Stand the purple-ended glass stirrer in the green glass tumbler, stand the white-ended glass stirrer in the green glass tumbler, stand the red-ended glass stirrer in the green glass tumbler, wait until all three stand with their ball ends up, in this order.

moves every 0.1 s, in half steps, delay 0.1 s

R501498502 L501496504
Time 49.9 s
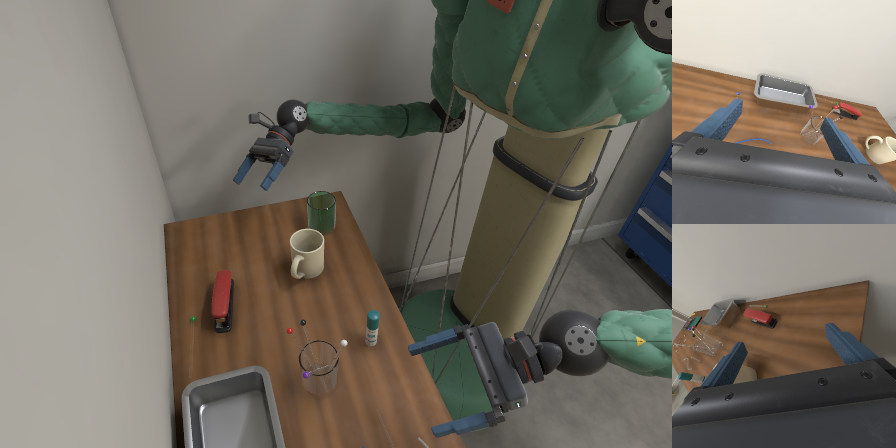C543 R445685480452543423431535563110e584688572 L529659331408537488484492598110e700605327

L493500509
L482504515501498497500
L467508522506496494500e463528490
L457510528510492486500e446532485
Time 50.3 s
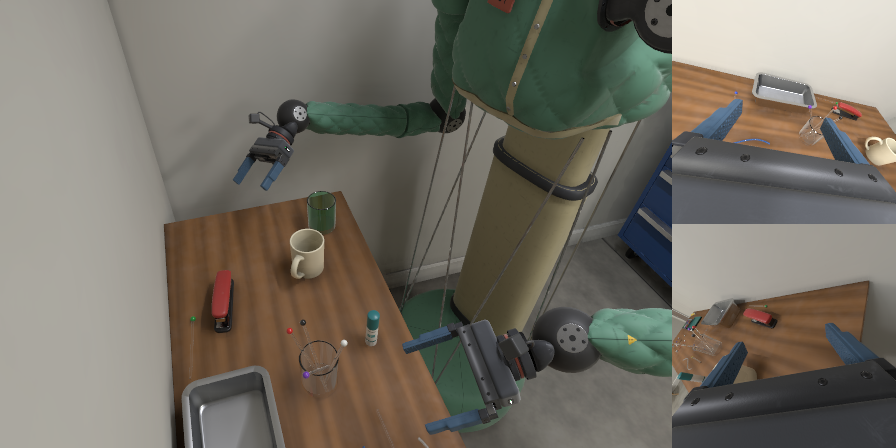C543 R445685480452543423431535563110e583688572 L527660333408538488483491598110e698607327

L454514531514488480500
L458512532517486477485
L464512530519484476500
L466510529519482476473
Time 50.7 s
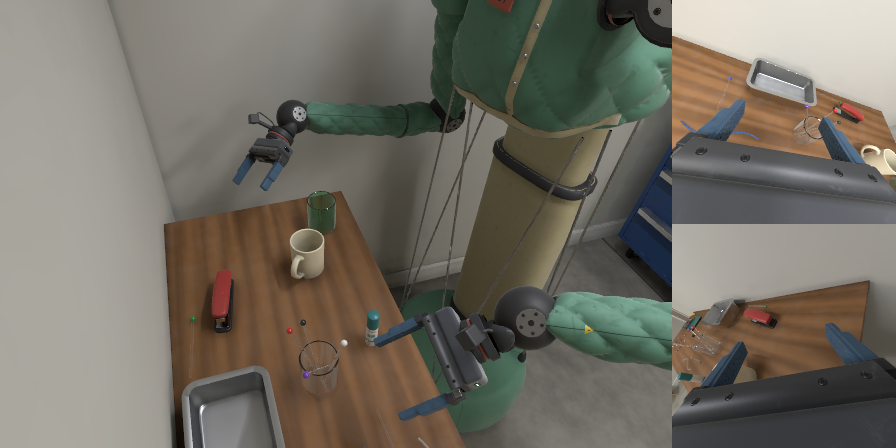C543 R444686480452543423431535563110e583688572 L517664338416552485472483595095e686613324

L467510528519480474500
R501498504 L467510528519480474482
L465510527517480475500
L465510527515478476482
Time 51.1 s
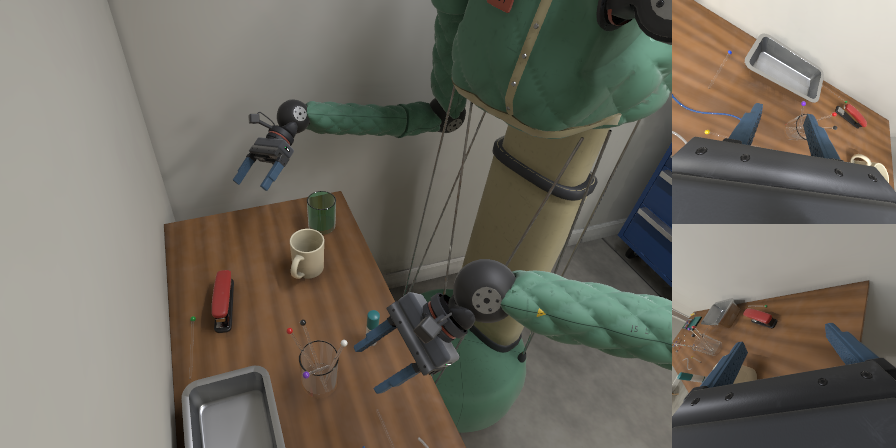C543 R445686480452543423431535563110e584688572 L509667344429568482456477587059e672623323

L465512527515478476500
L467512528515476476490
L467512526513476476500
L465512527513476476500
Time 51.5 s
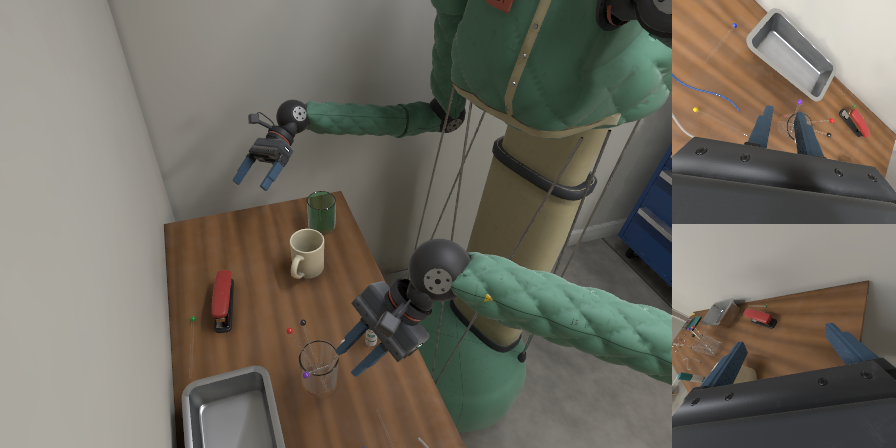C543 R444686480452543423431535563110e584688572 L503669348442579480441476577031e655633324

L459516529511478477500
L453522529508480480500e402548530
L456526526504484486500
L469524513502492493500
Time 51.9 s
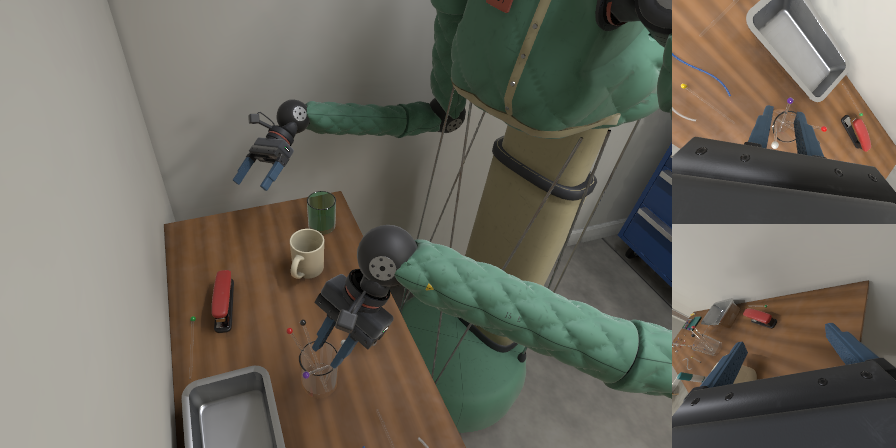C543 R445686480452543423431535563110e584688572 L493674354461590479425482563031e636643329

L483516506
hold
hold
L501496502
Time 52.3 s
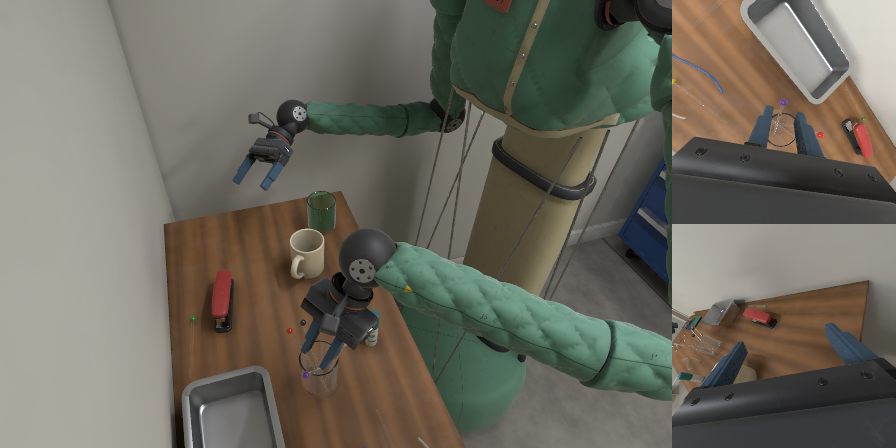C543 R445686480452543423431535563110e584688572 L490678355463590479423483562031e630646332

hold
hold
hold
L501494504
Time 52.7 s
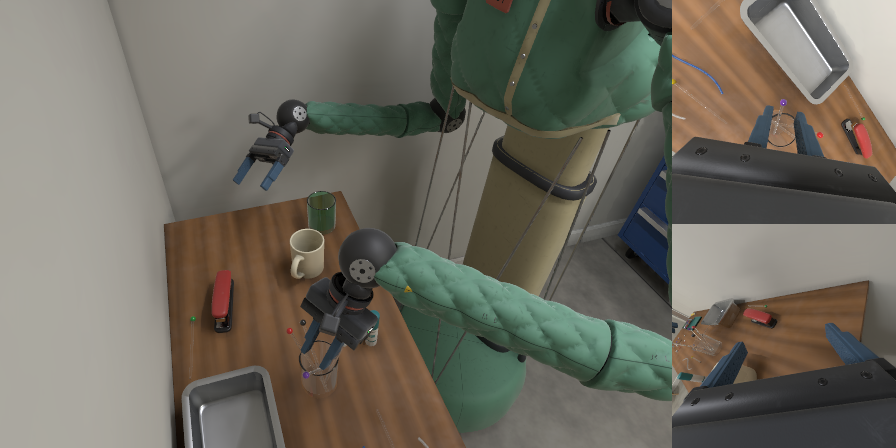C543 R445686480452543423431535563110e584688572 L489678355463590479423483562031e629646332

L502494506
hold
hold
L501500502
L496508499
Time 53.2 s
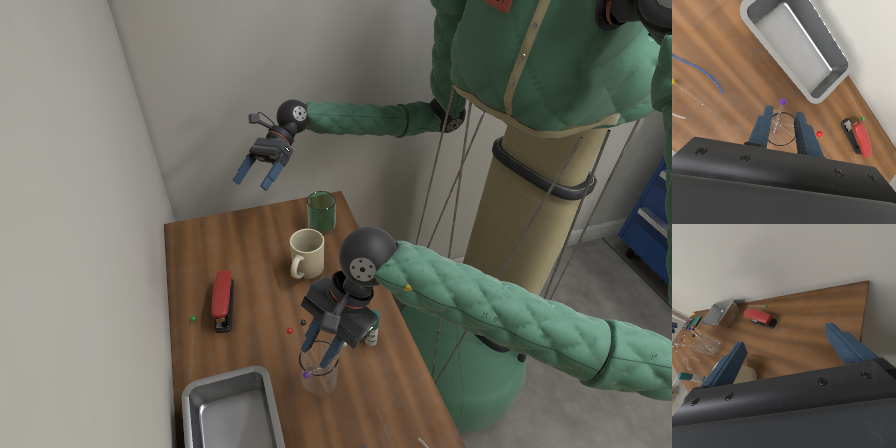C543 R445686480452543423431535563110e584688572 L489677355463590479423483562031e629646332

L492518496
L487528494
L484536491
L485532493
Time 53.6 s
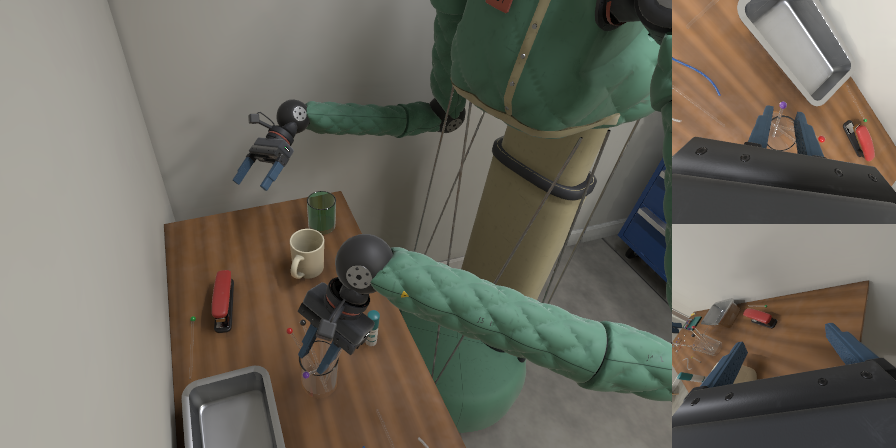C543 R445686480452543423431535563110e584688572 L488681354463590479423483562031e629647332

L489528493
L490522497
L493518498
L496508499
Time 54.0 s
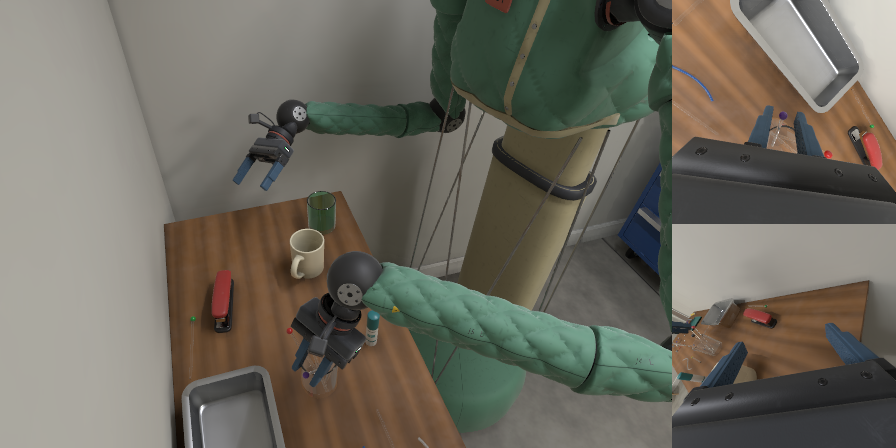C543 R445686480452543423431535563110e584688572 L485688352463590479423483562031e627648334

hold
hold
L501498504500500500470
hold
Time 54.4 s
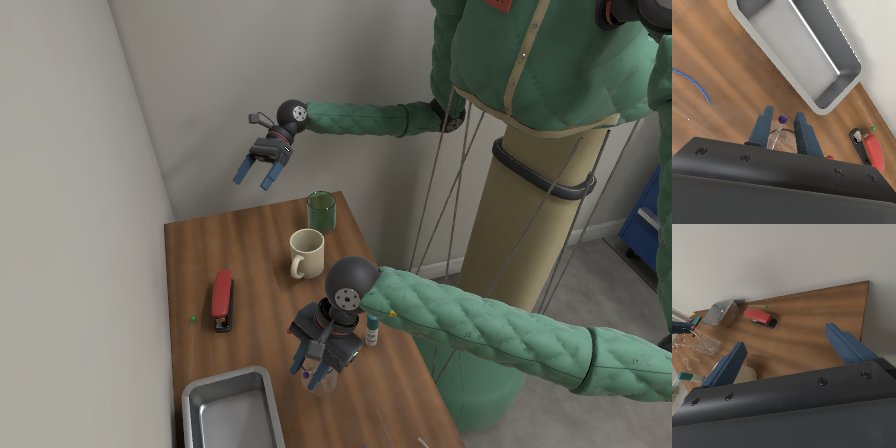C543 R445686480452543423431535563110e584688572 L484690352463590479423483562031e627649334

hold
L501496502
hold
hold
L497484492
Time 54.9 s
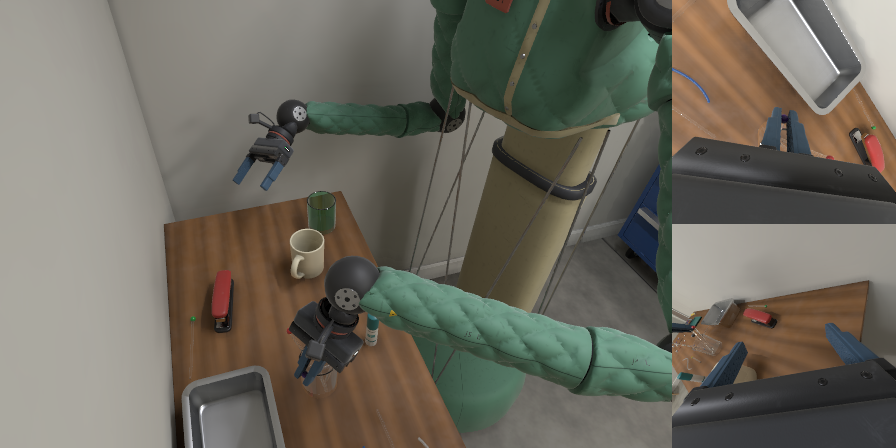C543 R445686480452543423431535563110e584688572 L484690352463590479423483562010e627649334

L492468484
L487454475
L484444474e479486488
L488428489e475486490
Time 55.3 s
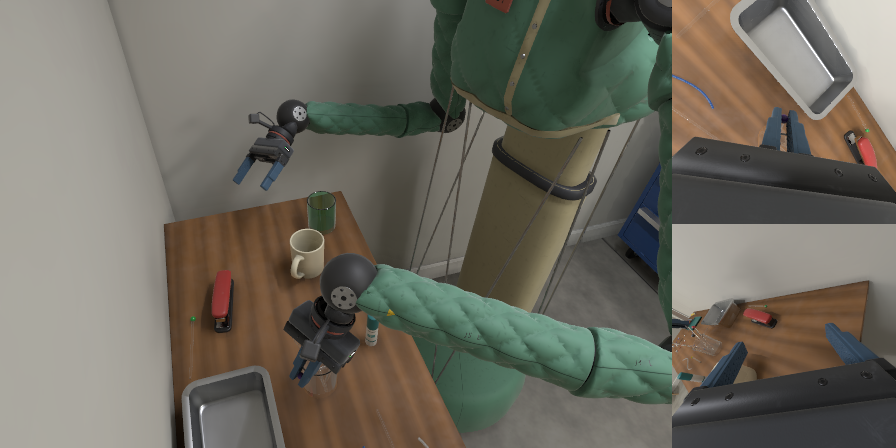C543 R445686480452543423431535563110e584688572 L482683348463590479423483562010e625647332

L490416520500502500500
L488416563498506501500
L485426598497510499500
L481442621497518499500
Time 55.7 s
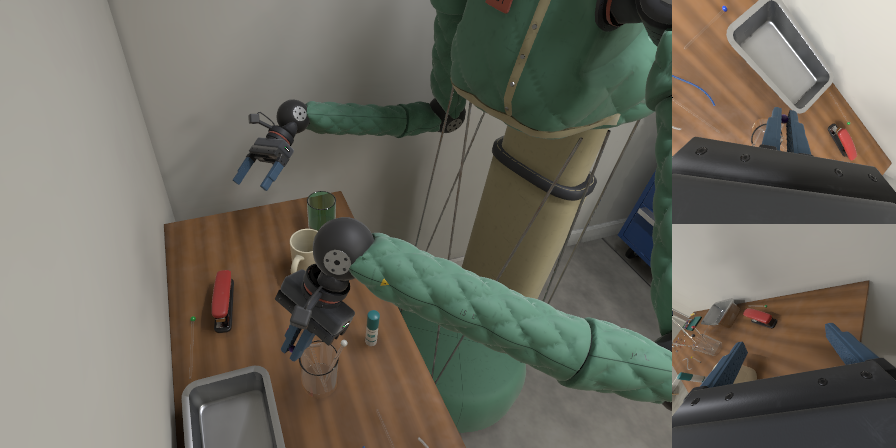C543 R445686480452543423431535563110e584688572 L480669352462590479425483563009e620644330

L477456629499522498500e426514526
L476468631499526498500e425518533
L478474637499528496500e422518538
L481480634497528499500
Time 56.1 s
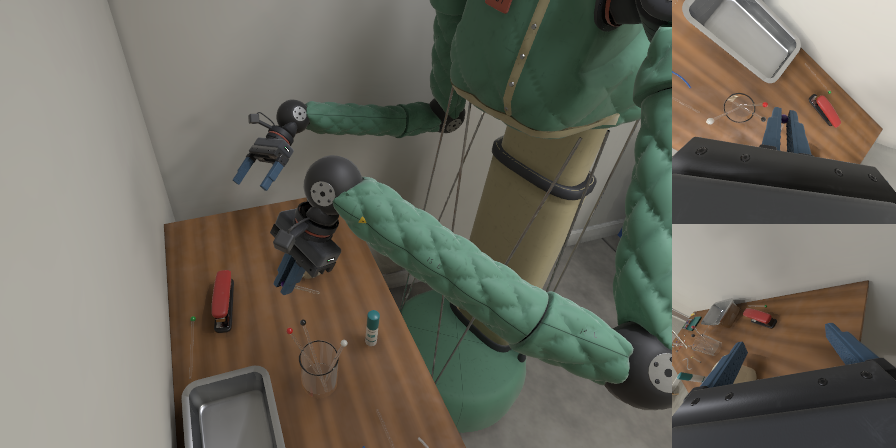C543 R444686480452543423431535563110e584688572 L475660378460590484434484574009e606646335

L481484634497526499500
L483488639498526501500
L486490636498526501500e425516552
L488494636498526501500e430518554
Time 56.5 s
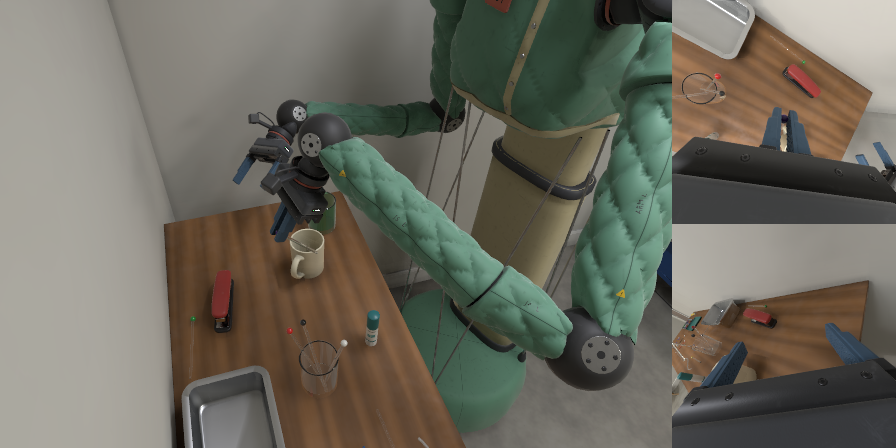C543 R444686480452543423431535563110e584688572 L470657409458590490452487587009e590648343

L489496639498528501500e427516559
L491498639498526501500e429512558
L493500638498526501500e431512564
L497504637498522501500e434512567
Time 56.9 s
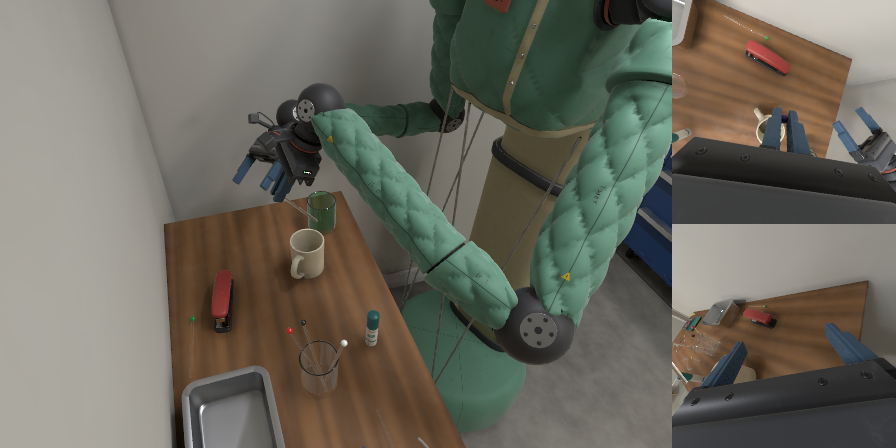C543 R444686480452543423431535563110e584688572 L468657434457590496467488594009e575652355

L500506627499516503500e441512569
L502510616499510503500e452516568
L504514596501506502500e462514562
L505516570e478514548
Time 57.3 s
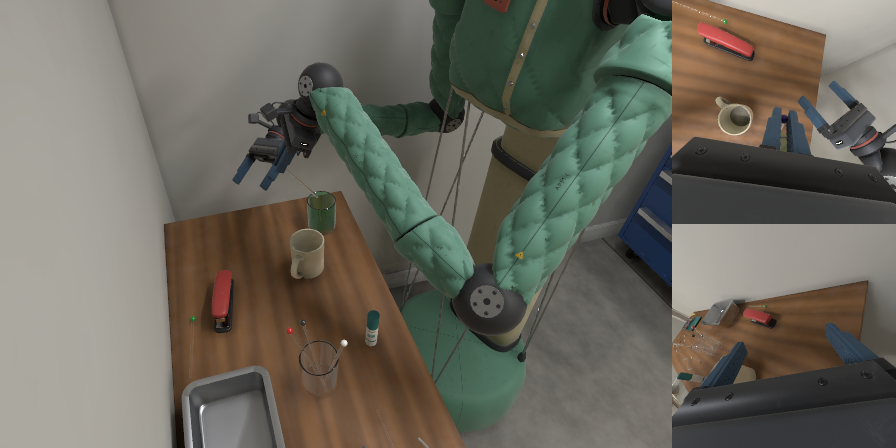C543 R444686480452543423431535563110e584688572 L467659464456590500479490597009e563655369

L506514542e490510531
L506508517500500500500e496506514
L506502504
hold
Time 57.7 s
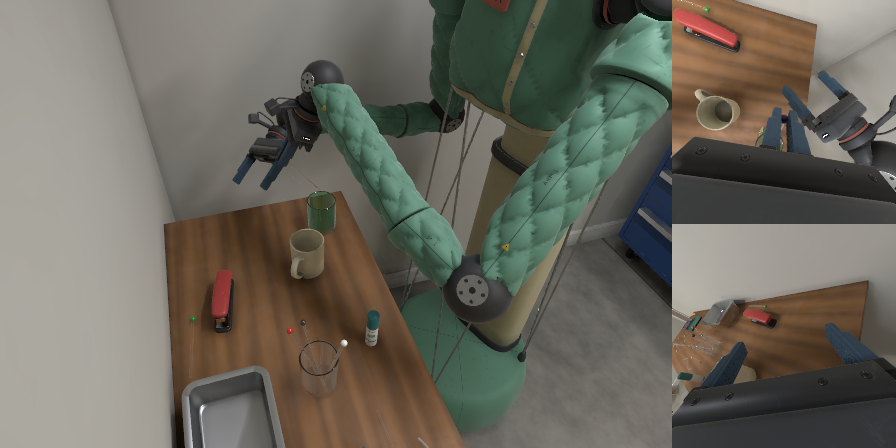C543 R444686480452543423431535563110e584688572 L467662472456590500480490597009e560657376

hold
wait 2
L504496499
L505496496
hold
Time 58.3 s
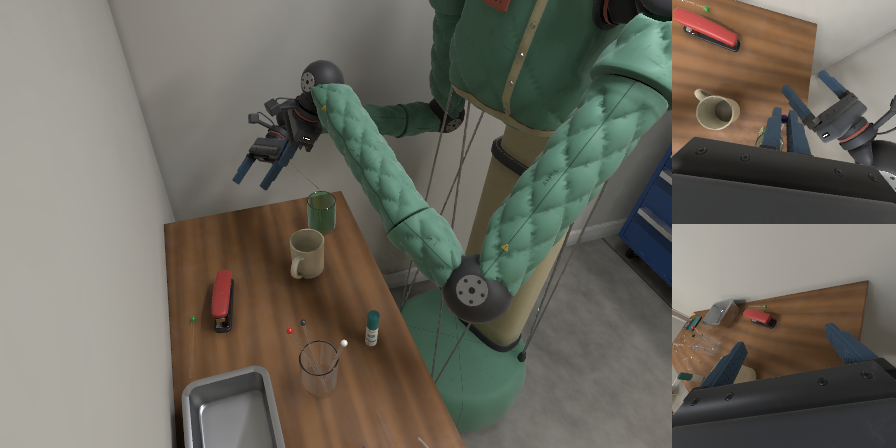C543 R444686480452543423431536563110e584688572 L467662472456590500480490597009e560657377

hold
hold
L507514502
L512534504
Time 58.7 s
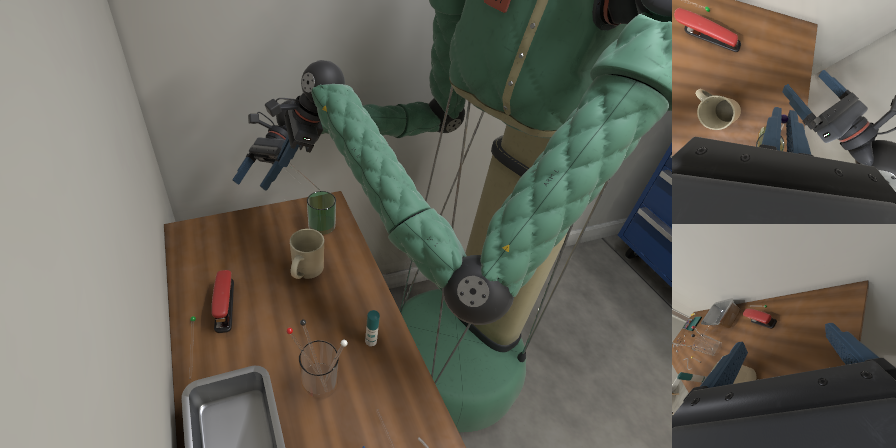C543 R444686480452543423431535563110e584688572 L467662472456590500480490597009e560657376

L519556506
L522566507
L522568507e534526505
L517558507502500499500e530524507
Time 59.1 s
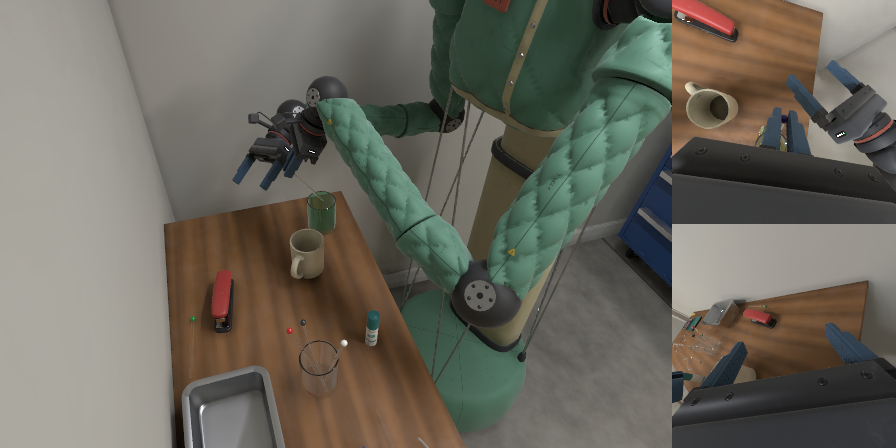C543 R444686480452543423431535563110e584688572 L470673473456590500480490597009e565660376

L517550507e523518507
L515542506e518510504
L512536504e516510503
L510526503
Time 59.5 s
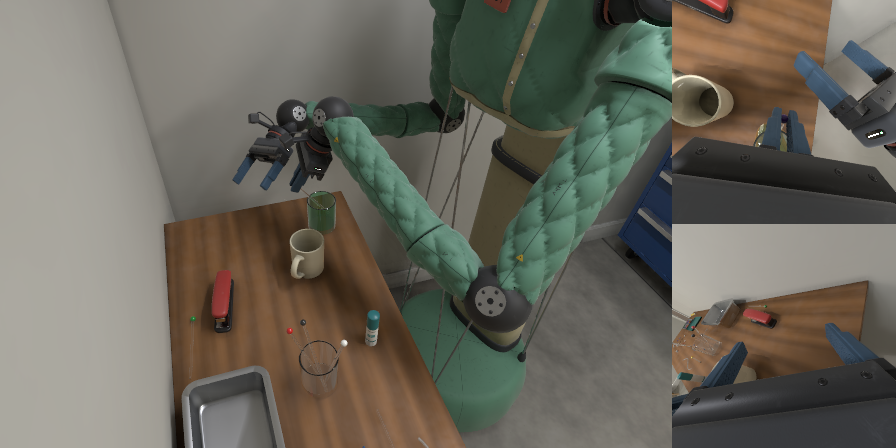C543 R444686480452543423431535563110e584688572 L473684474457590501480489597009e571665377

hold
L506502498
L504498499
hold
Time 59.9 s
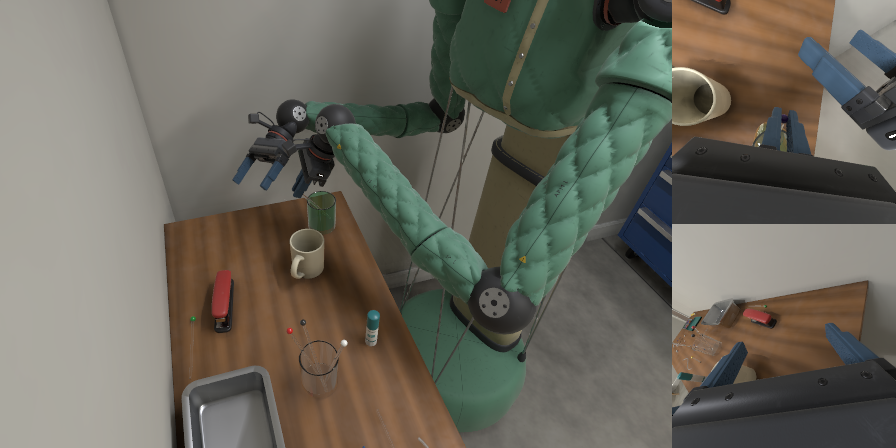C543 R444686480452543423431535563110e584688572 L474688475456590501480489597009e573666377

L503496501500500500522
hold
hold
hold
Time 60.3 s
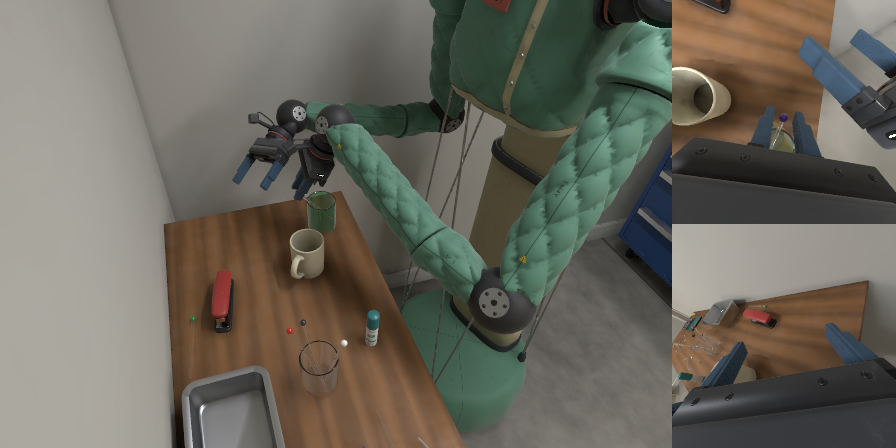C543 R444686480452543423431535563110e584688572 L474688475457590501480489597032e573666377

hold
hold
L510484499
L517470494
L525460474
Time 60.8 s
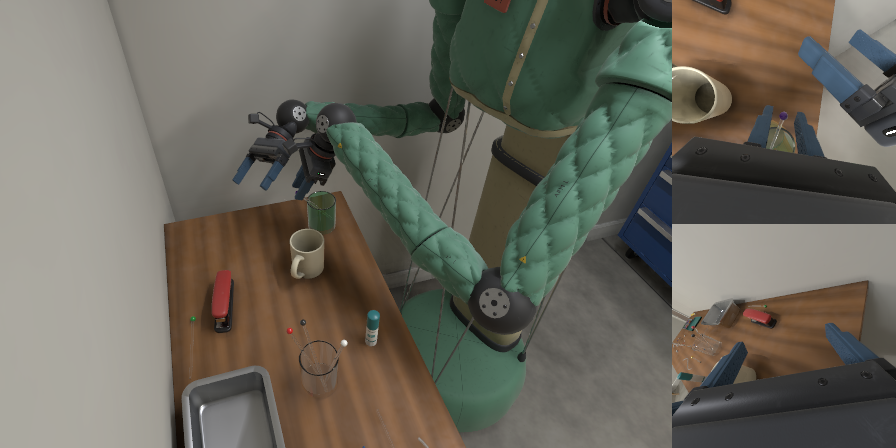C543 R444686480452543423431535563110e584688572 L475686475457590501480489597031e573666377

L531458449
L537462417500496500500e542484439
L539466393501490497500e560484428
L541470380501486497500e569482425
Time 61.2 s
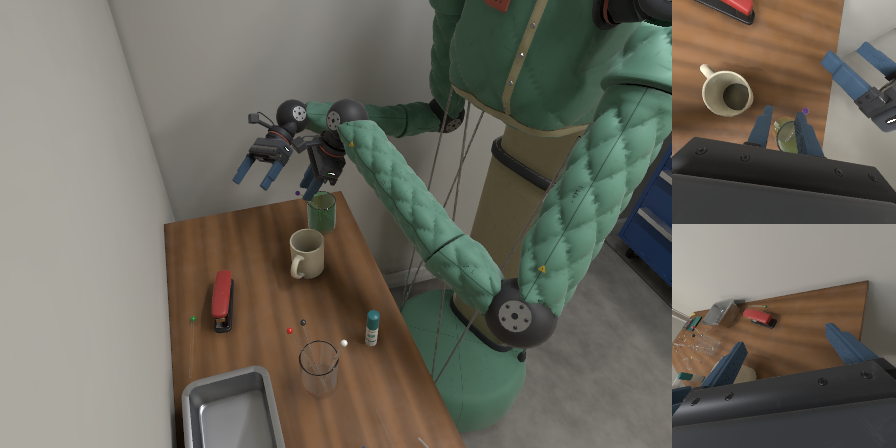C543 R444686480452543423431536563110e584688572 L481679462457590500478489597031e577663368

L538472379502484499500
L539476374504480499500
L538480377504480499500
L537480375502480499500e581472436
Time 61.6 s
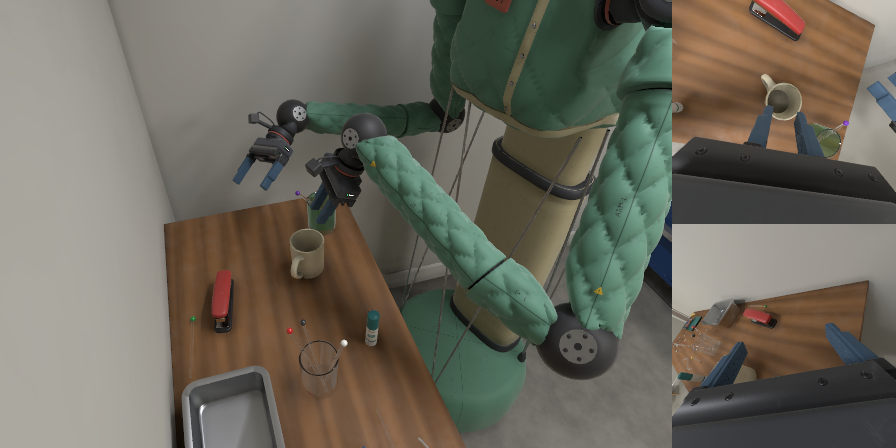C543 R444686480452543423431535563110e584688572 L489674436458591497466487593031e593658352

L536482377502480499500
L536484373502478499500
L535486376502478499500
L533488376502480499500e584458450
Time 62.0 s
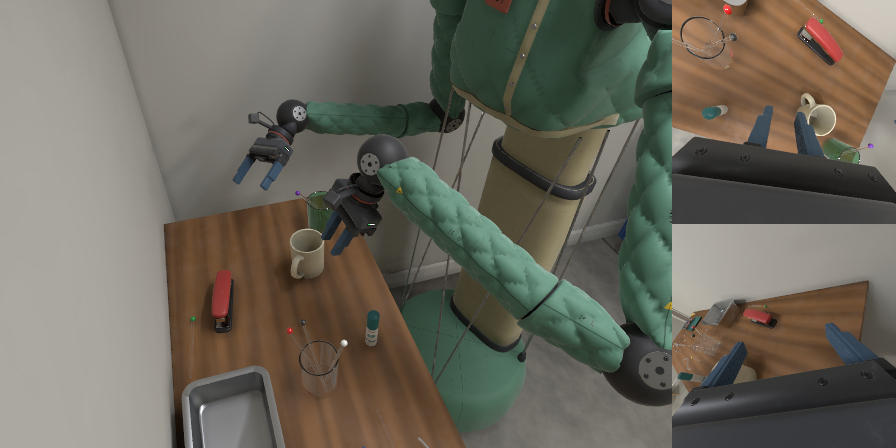C543 R444686480452543423431535563110e584688572 L496670410459591493452486587031e611652339

L531490375502482499500e584458454
L530492373502484499500e584452456
L529494378500486500500e579450458
L525496394501490502500e567454466
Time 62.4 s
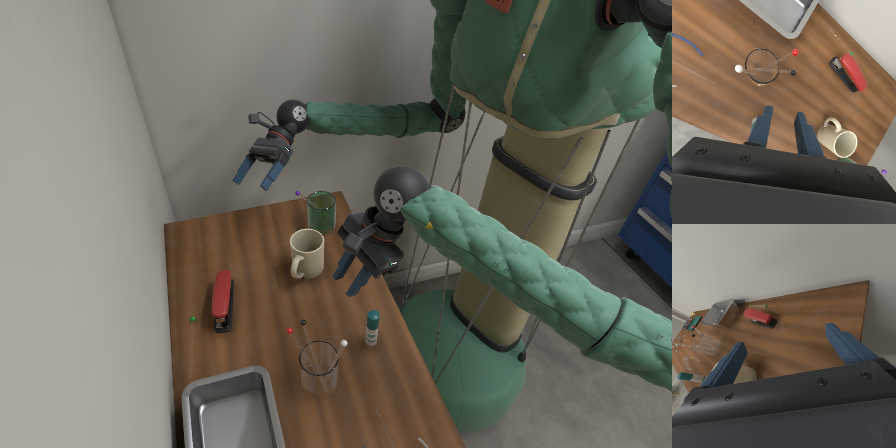C543 R445686480452543423431535563110e584688572 L502669387460591490443484580031e629642329

L518502411
L509508435
L501512461
L499508485
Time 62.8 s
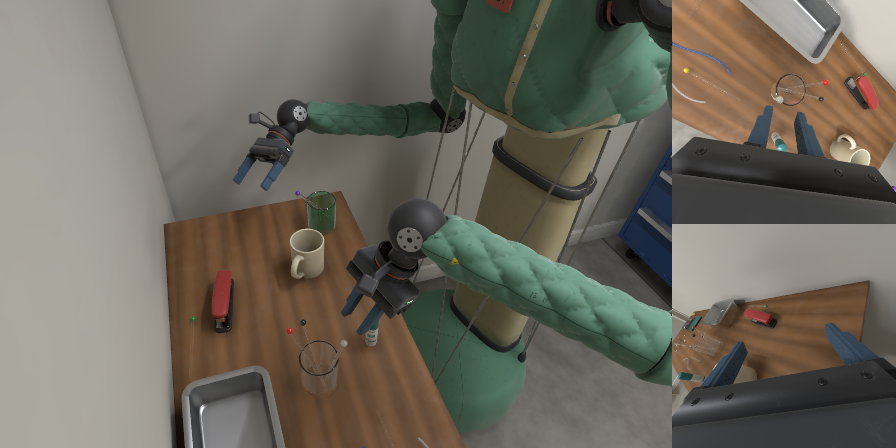C543 R445685480452543423431535563110e584688572 L506670367460591488439483578031e641634323

hold
hold
hold
hold
hold
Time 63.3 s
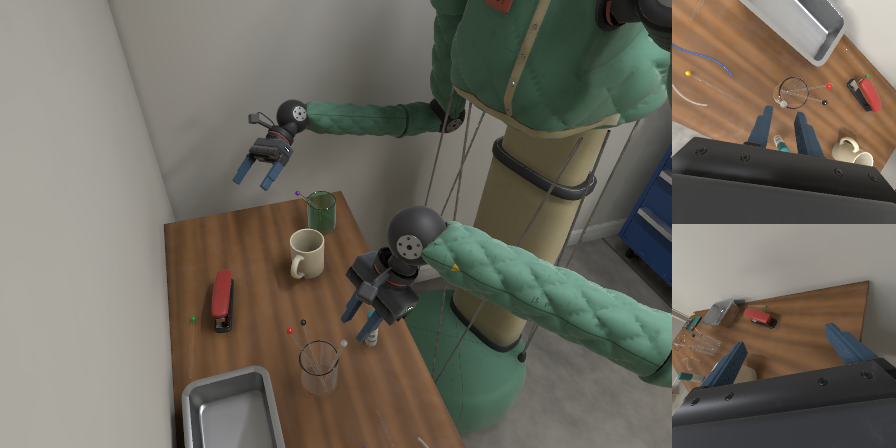C543 R445686480452543423431535563110e584688572 L506671365460591488439483578031e643633322

L499498504
L498498507
hold
hold
hold
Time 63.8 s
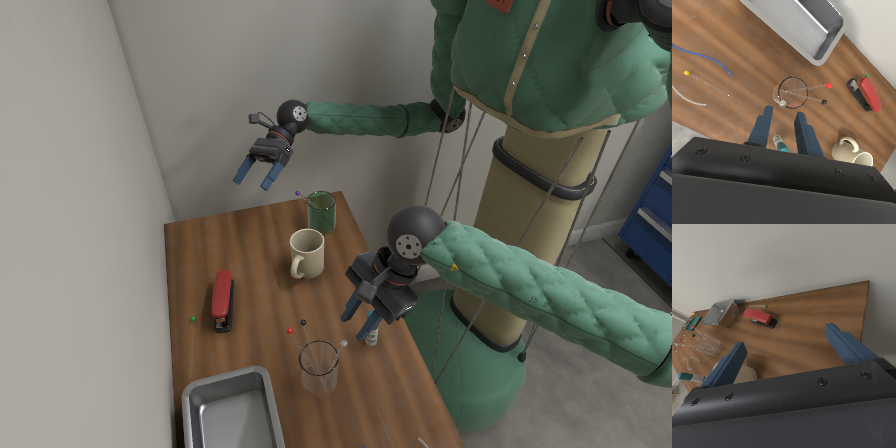C543 R445686480452543423431535563110e584688572 L505671365460591488439483578031e642633323

L494512500
L487530500
L483540500
L482540498
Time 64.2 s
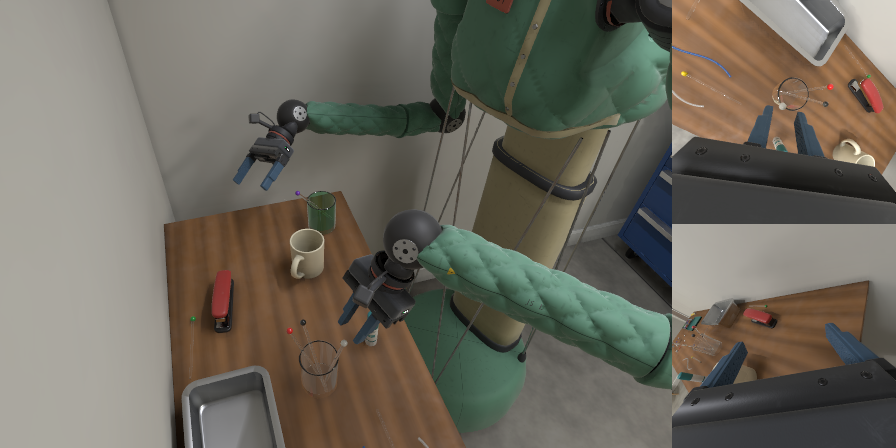C543 R445686480452543423431535563110e584688572 L504674365460591488439484578031e641635323

L482536498
L487528500
L492514503
L499502503
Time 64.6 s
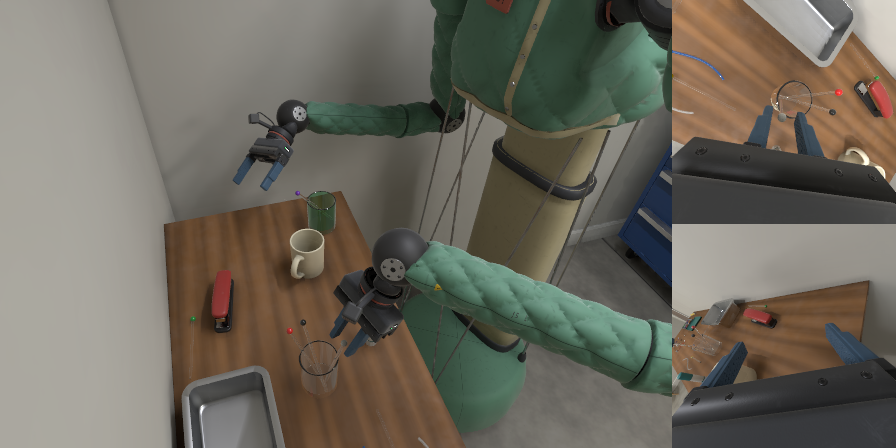C543 R445686480452543423431535563110e584688572 L500683364460591488439484578031e639638325

hold
L501498502500500500469
hold
hold
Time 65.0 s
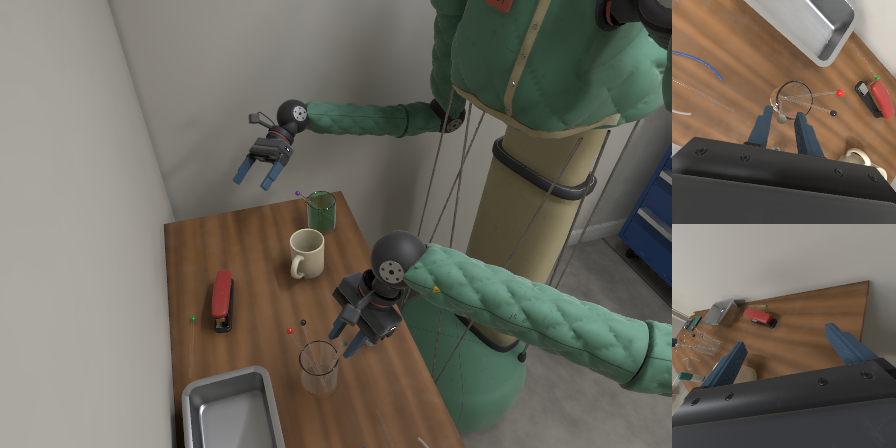C543 R445686480452543423431535563110e584688572 L500683364460591488439483578030e639638325

hold
hold
hold
L505480502
L509462501
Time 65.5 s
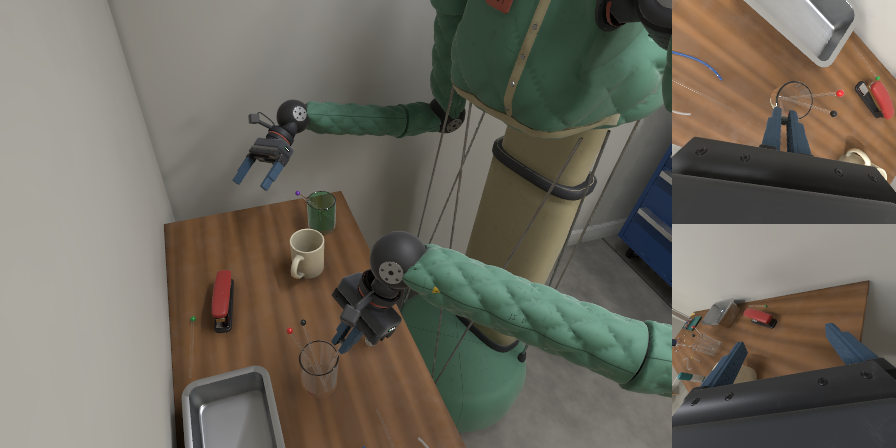C543 R445686480452543423431535563110e584688572 L500683364460591488439483578010e639638325

L513444500
L514432504e496482489
L514422516e489486491
L513412538
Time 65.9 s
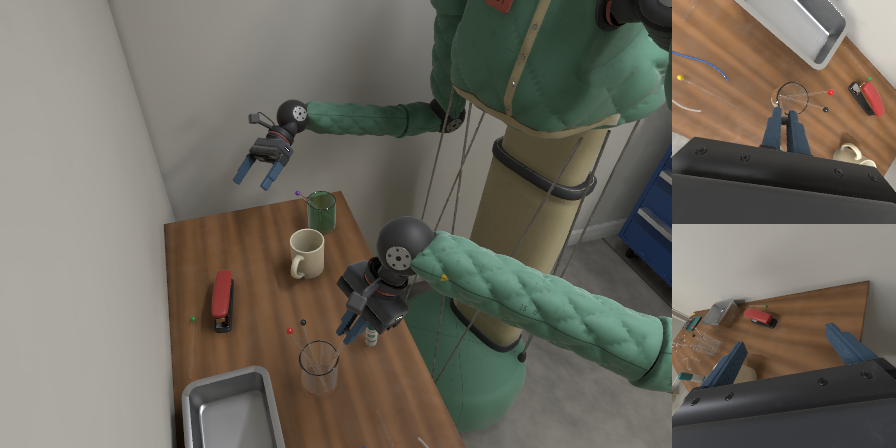C543 R445686480452543423431535563110e584688572 L502674364460591488439483578010e640634323

L510414571
L508422601502498499500
L505438623508492499500
L504452632517486500500
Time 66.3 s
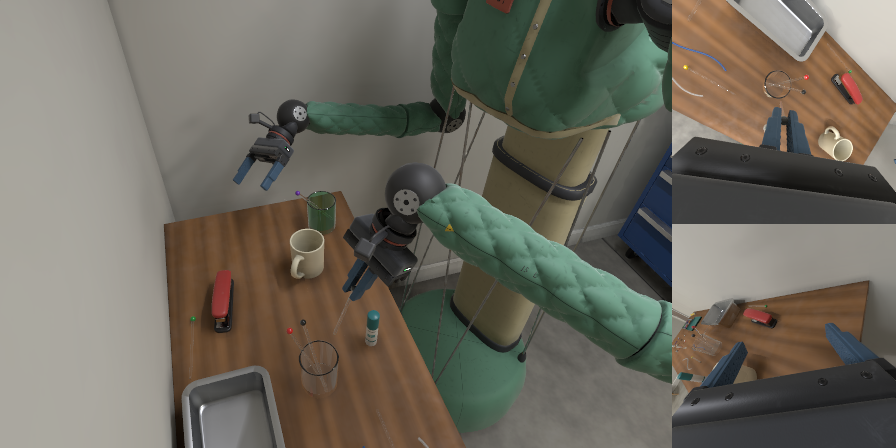C543 R445686480452543423431535563110e584688572 L505657377460591489439483577009e633634323

L504466638528478501500e426572562
L504476645537470502500
L504488647539466501500
L503498643538466500500
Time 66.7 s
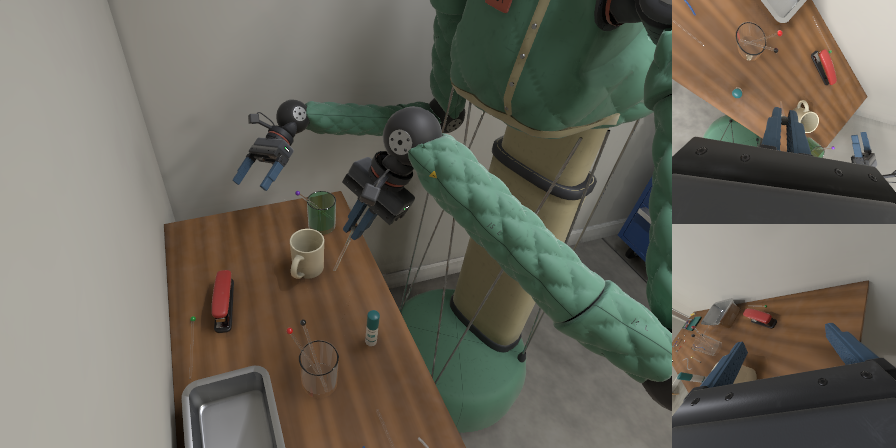C543 R444686480452543423431535563110e584688572 L505649405460592499428469562009e618648334

L499508644539468497500e454590611
L497516645539470495500e462592623
L497524639532474495500e470580621
L497528632526478495500e476566612
